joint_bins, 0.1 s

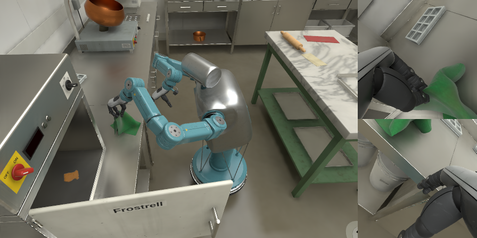R joints 131 7 -72 116 -95 111 -75, 441 23 923, -10 0 -99, 99 0 -10, 96, tips 15 -12 123, 21 106 124, 4 106 125. L joints 139 37 -82 91 81 -90 52, 646 181 1011, 3 0 -100, -100 1 -3, 0, tips 14 -34 124, 21 -47 125, 7 -49 125. Torso joints 72. Camera 365 986 1749, -2 -72 -70, -100 4 -1

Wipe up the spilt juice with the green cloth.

128 128 128 128 128 128 128 255 128 128 128 128 128 128 128 128 128 129 141 132 135 131 125 122 0 128 128 128 128 128 128 128 128 128 128
